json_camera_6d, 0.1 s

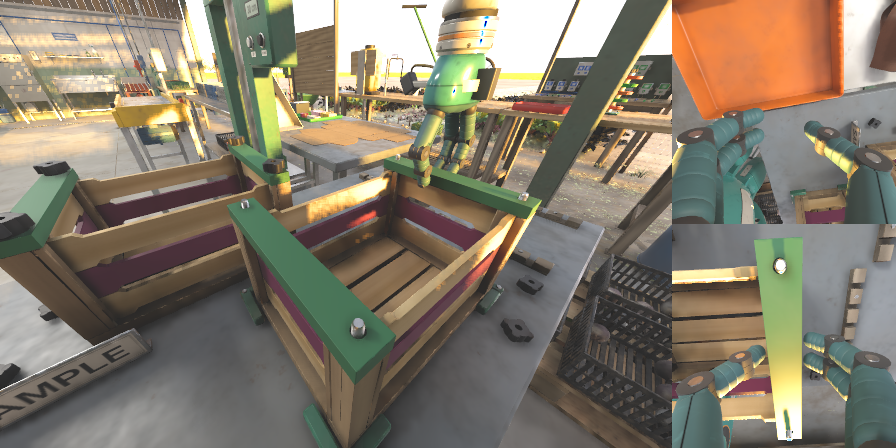R 153 -80 348, 3 83 56, 78 -37 50, 37, tips 0 -27 145, 12 27 146, -12 27 146. L -366 147 -132, 0 83 56, -42 -51 75, 39, tips 0 29 145, 12 -27 146, -12 -28 147. Base. Head -46 34. Camera 300, 0 -83 -56
{"right": {"position": [0.153, -0.080, 0.348], "rotation": [-0.620, -0.426, 0.659, 0.784, -0.370, 0.498], "gripper": 0.037, "thumb": [0.000, -0.027, 0.145], "index": [0.012, 0.027, 0.146], "middle": [-0.012, 0.027, 0.146]}, "left": {"position": [-0.366, 0.147, -0.132], "rotation": [-0.909, 0.232, -0.345, -0.416, -0.514, 0.750], "gripper": 0.039, "thumb": [0.000, 0.029, 0.145], "index": [0.012, -0.027, 0.146], "middle": [-0.012, -0.028, 0.147]}, "base": [0.000, 0.000, 0.000], "head": [-0.802, 0.597]}

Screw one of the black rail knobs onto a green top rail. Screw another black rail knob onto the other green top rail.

{"right": {"position": [0.153, -0.086, 0.344], "rotation": [-0.620, -0.426, 0.658, 0.784, -0.371, 0.498], "gripper": 0.041, "thumb": [0.000, -0.030, 0.146], "index": [0.012, 0.028, 0.146], "middle": [-0.012, 0.028, 0.146]}, "left": {"position": [-0.366, 0.147, -0.132], "rotation": [-0.909, 0.232, -0.345, -0.416, -0.514, 0.750], "gripper": 0.040, "thumb": [0.000, 0.029, 0.145], "index": [0.012, -0.028, 0.146], "middle": [-0.012, -0.028, 0.147]}, "base": [0.000, 0.000, 0.000], "head": [-0.799, 0.598]}
